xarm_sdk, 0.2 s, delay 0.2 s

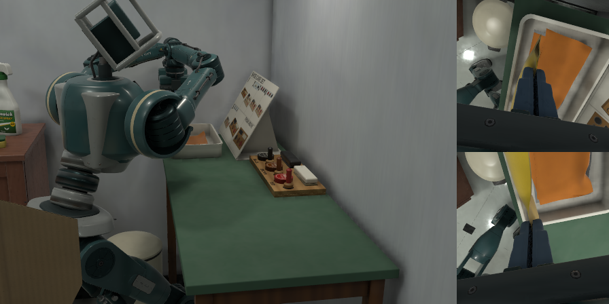R 424 168 176, 1 0 -100, 82 -57 1, 2. L 543 327 175, 0 0 -100, 82 -57 0, 2. Base. Camera -784 -1276 584, 69 67 -29, 70 -71 1
right.set_servo_cartesian([424.2, 167.9, 176.4, 179.5, -0.4, 55.1])
right.set_gripper_position(18)
left.set_servo_cartesian([543.3, 326.9, 174.8, -179.9, 0.0, 55.0])
left.set_gripper_position(18)
base.move(0.0, 0.0, 0.0)

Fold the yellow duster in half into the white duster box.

right.set_servo_cartesian([424.3, 169.1, 158.5, 179.5, -0.5, 55.2])
right.set_gripper_position(5)
left.set_servo_cartesian([543.3, 326.4, 157.6, -179.9, -0.3, 54.5])
left.set_gripper_position(0)
base.move(-0.1, -0.1, 0.0)
